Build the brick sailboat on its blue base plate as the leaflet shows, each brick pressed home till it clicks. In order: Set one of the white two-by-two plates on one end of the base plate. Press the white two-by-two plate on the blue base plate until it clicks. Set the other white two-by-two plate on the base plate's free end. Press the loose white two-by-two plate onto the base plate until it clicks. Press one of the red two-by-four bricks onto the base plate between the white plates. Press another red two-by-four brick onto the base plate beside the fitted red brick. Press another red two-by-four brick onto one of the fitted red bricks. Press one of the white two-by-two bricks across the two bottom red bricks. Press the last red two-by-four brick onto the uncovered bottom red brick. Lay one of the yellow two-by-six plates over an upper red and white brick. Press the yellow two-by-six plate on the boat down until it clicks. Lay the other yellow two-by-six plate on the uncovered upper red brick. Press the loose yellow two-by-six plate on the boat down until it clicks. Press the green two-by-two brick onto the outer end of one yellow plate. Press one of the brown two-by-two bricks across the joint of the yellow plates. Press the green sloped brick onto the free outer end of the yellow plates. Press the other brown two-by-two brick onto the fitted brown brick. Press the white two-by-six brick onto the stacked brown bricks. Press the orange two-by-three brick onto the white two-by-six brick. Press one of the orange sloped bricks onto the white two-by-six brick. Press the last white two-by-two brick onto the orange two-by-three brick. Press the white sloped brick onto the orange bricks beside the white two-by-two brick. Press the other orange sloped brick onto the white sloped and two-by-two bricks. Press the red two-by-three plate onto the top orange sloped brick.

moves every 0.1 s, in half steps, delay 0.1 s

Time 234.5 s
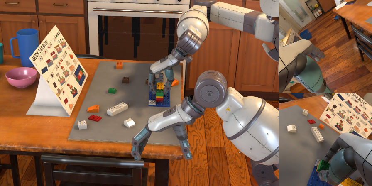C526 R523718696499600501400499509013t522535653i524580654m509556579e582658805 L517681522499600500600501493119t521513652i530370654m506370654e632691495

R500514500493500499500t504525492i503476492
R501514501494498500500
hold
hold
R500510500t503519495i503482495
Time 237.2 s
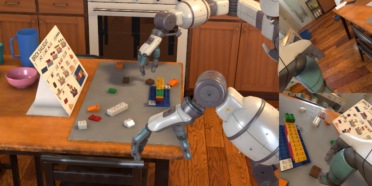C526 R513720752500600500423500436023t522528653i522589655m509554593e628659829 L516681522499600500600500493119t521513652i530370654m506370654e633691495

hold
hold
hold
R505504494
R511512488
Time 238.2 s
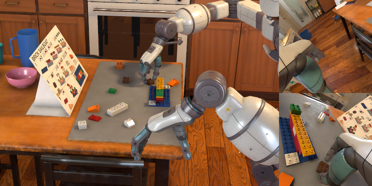C526 R515730750500600500424500435023t522528653i522589655m509554593e627661829 L516681522500600500600500493119t521513652i530370654m506370654e633691495

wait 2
Rt500501500i500499500
Rt500504500i501496500
hold
Rt500504500i501496500
Rt500503500i500496500
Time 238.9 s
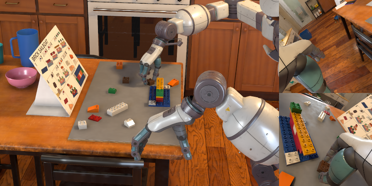C526 R515731750500600500424500435019t522530653i523586655m509554593e627661829 L516681521500600500600500493119t521513652i530370654m506370654e633691495

Rt500503500i500496500
Rt500503500i500496500
Rt499500500i500499500
Rt500507498i501493498m500500498
Rt501514496i502486496m500499496
R500498500t502519495i503482495
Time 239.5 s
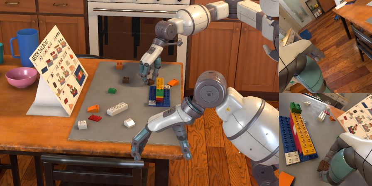C526 R515731750500600500424500435014t521534653i523581654m509554592e627661829 L516681521500600500600500493119t521513652i530370654m506370654e633691495

R500484500m500500496
R501466499500502500500t502518495i503482495m500500496
R501436496500504500500m500500496
R504412487500508500500m500500496e506476503
R511408461500524500500m500500496e497472500
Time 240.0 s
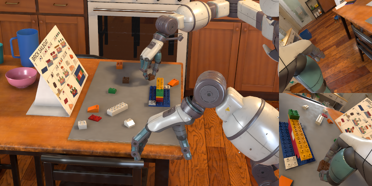C526 R515721749499600500423500437012t522535652i524581654m509554586e628660829 L516681522500600500600500493119t521513652i530370654m506370654e633691495

R519422434499542499500e481474494
R525452415499554499500m500500496e464490489
R525472409500556500500e448506483
R529490405500560500500e424524474
R529490399500566500500m500501498e394518459
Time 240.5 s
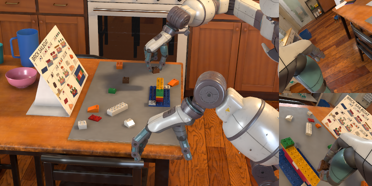C526 R520707731500600500404500472012t522535652i524581654m509554580e622656827 L516681521500600500600500493119t521513652i530370654m506370654e632692495

R525506412500558500500e394514456
R511514443501536501500
R509530475501516499500
R505522494
R501512501
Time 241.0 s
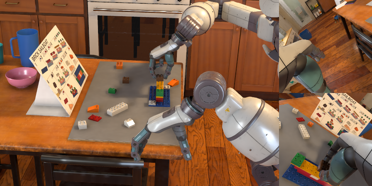C526 R525710716499600500400499507012t522535652i524581654m509555579e603660819 L516681521500600500600500493119t521513652i530370654m506370654e632691495

hold
R499502499
hold
hold
R501502499501504501500
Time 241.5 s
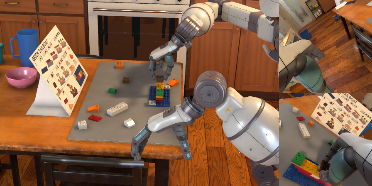C526 R525711716500600500400500506012t522535652i524581654m509555579e602661819 L516681521500600500600500493119t521513652i530370654m506370654e632691495

R503508497503506503500
R503518497501506501500
R501526499
R500524500
R500518500t503518496i502482495m500501500
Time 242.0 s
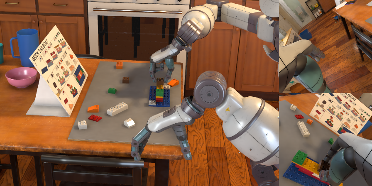C526 R525715716499600501401499510012t522535652i524581654m509555579e601662818 L516681521500600500600500493119t521513652i530370654m506370654e632691495

R500510500
R500508500
R500506500
R500506500
hold
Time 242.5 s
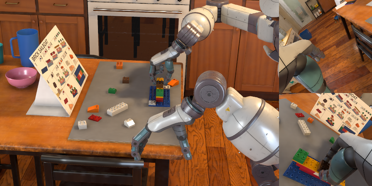C526 R525717716499600501401499510013t522535653i523581654m509556579e601664818 L516681521500600500600500493119t521513652i530370654m506370654e632691495

hold
R501502501500496500500
R503502503500492500500
hold
R501502501
hold
